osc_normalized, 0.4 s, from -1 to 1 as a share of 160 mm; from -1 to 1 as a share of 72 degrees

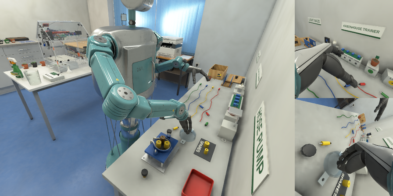R 458 -35 44, 39 2 -92, -5 100 0, 10, tips 16 32 124, 24 58 125, 7 57 125. L 396 342 203, 66 -40 -63, -59 -80 -11, 96, tips 15 12 123, 21 -106 124, 4 -106 125. Base. Camera 572 -658 575, -46 74 -49, 83 55 4

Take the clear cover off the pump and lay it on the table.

[0.005, 0.003, -0.018, 0.002, -0.005, -0.007, 0.72, -0.003, -0.067, 0.018, 0.005, 0.046, 0.006, 0.004, 0.045, 0.013, 0.000, 0.000, 0.000, 0.000, 0.000, 0.000, -1.00, 0.000, 0.000, 0.000, 0.000, 0.000, 0.000, 0.000, 0.000, 0.000, 0.000, 0.000, 0.000]
